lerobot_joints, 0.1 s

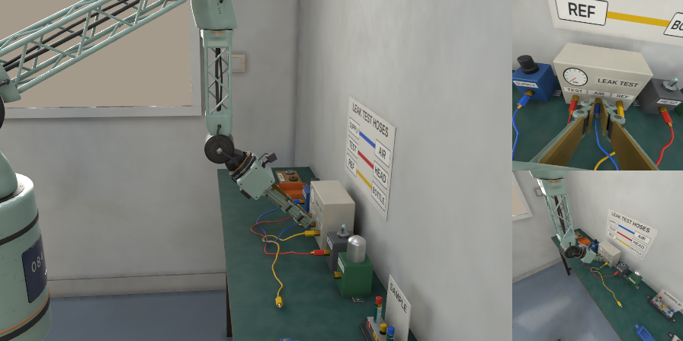R joints -36 61 119 37 -47 -1, 793 370 66, 73 -2 -68, -2 -100 1, 14. Torso joints 265. Base. Camera 505 -1046 708, 10 94 -32, 100 -10 1
{"j1.pos": -36.1, "j2.pos": 61.3, "j3.pos": 118.7, "j4.pos": 37.4, "j5.pos": -47.2, "j6.pos": -0.5, "grip.pos": 8, "t1.pos": 265.1, "forward.pos": 0.0, "left.pos": 0.0, "turn_left.pos": 0.0}

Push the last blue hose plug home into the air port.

{"j1.pos": -36.1, "j2.pos": 61.3, "j3.pos": 118.7, "j4.pos": 37.4, "j5.pos": -47.2, "j6.pos": -0.5, "grip.pos": 21, "t1.pos": 265.1, "forward.pos": 0.0, "left.pos": 0.0, "turn_left.pos": 0.0}
